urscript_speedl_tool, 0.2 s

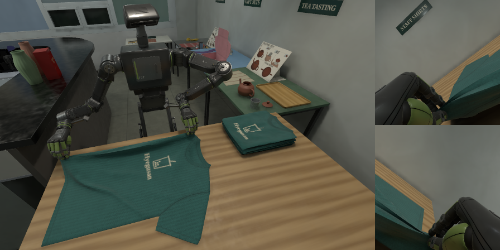R -593 599 529, 15 80 -59, 20 -61 -77, 1, tips 15 36 125, 21 50 126, 4 53 127, -12 47 121, -28 49 109. L -8 600 683, 16 79 -60, -20 62 76, 2, tips 16 -38 125, 22 -56 127, 3 -54 127, -13 -48 122, -28 -49 109. Base. Camera 1488, -2 63 78, 100 3 0

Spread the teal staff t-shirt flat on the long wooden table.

speedl(in_tool([-0.002, -0.069, 0.006, -0.11, 0.01, -0.02]), a=5) # right
rq_move(255) # right
set_thumb([0.000, 0.000, 0.000]) # right
set_index([0.000, 0.000, 0.000]) # right
set_middle([0.000, 0.000, 0.000]) # right
set_ring([0.000, 0.000, 0.000]) # right
set_little([0.000, 0.000, 0.000]) # right
speedl(in_tool([-0.001, 0.066, 0.006, 0.10, 0.01, 0.00]), a=5) # left
rq_move(255) # left
set_thumb([0.000, 0.000, 0.000]) # left
set_index([0.000, 0.000, 0.000]) # left
set_middle([0.000, 0.000, 0.000]) # left
set_ring([0.000, 0.000, 0.000]) # left
set_little([0.000, 0.000, 0.000]) # left
set_base([0.000, 0.000, 0.00])
